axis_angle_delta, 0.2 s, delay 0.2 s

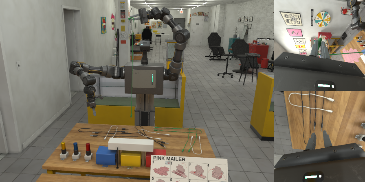R 419 -387 204, -4 13 -99, 94 34 0, 24. L 296 -88 963, 42 -89 -17, 6 22 -97, 11. Base. Camera 2122 130 943, -95 -9 -30, -10 100 0

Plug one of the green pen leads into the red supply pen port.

right position: 0.0 0.0 0.0
left position: 0.0 0.0 0.0; gripper: 0.0
base: 0.0 0.0 0.0
